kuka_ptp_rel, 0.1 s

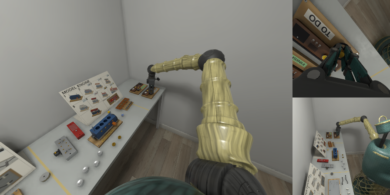R joints 122 50 33 77 -61 -67 -47, 827 -552 60, 0 0 -100, -85 53 0, 13. Torso joints 560. Base. Camera 124 -47 623, 68 -43 -60, -53 -85 0

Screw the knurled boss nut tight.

PTP_REL {A1 0.87, A2 -0.78, A3 -1.90, A4 0.19, A5 1.48, A6 1.04, A7 10.73}
GRIP(0.0)
